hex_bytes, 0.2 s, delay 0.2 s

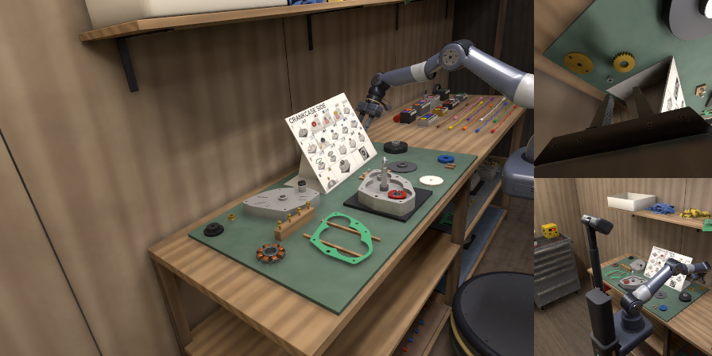R 366 481 1523, -48 85 -21, 50 6 -87, 37. Base. Camera 581, -5 40 92, 99 13 0

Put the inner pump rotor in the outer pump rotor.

8327B88F77FA7DE857A93800800800
